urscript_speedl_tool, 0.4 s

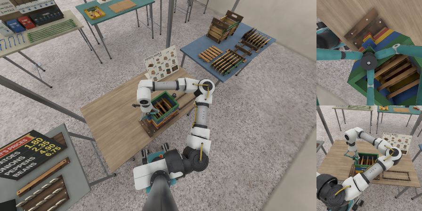R -81 802 303, 0 100 0, 53 0 85, 26, tips 0 -20 166, 17 9 167, -15 12 166. Base. Camera 1053, 0 90 44, 100 0 0

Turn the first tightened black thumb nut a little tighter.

speedl(in_tool([0.001, 0.001, 0.001, 0.01, 0.00, 2.21]), a=5)
rq_move(238)
set_thumb([0.000, 0.000, 0.000])
set_index([-0.002, -0.001, -0.001])
set_middle([0.002, -0.003, -0.001])
set_base([0.000, 0.000, 0.000])
